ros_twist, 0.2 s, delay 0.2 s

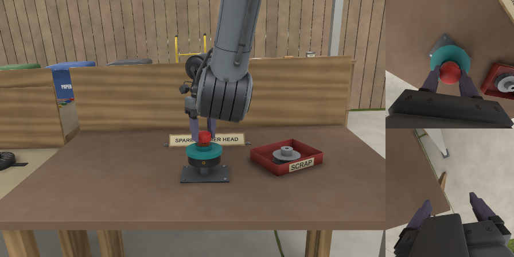R 315 -233 129, 0 0 -100, 0 -100 0, 94. L 308 421 135, 0 0 -100, 66 -75 0, 46. Base. Camera -546 221 467, 91 25 -33, 24 -97 -5

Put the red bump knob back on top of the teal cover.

right_twist: {linear: {x: 0.000, y: 0.000, z: 0.000}, angular: {x: 0.00, y: 0.00, z: 0.00}}
right_gripper: {position: 0.094}
left_twist: {linear: {x: 0.001, y: -0.002, z: -0.015}, angular: {x: 0.00, y: 0.00, z: 0.00}}
left_gripper: {position: 0.037}
cmd_vel: {linear: {x: 0.000, y: 0.000}, angular: {z: 0.00}}
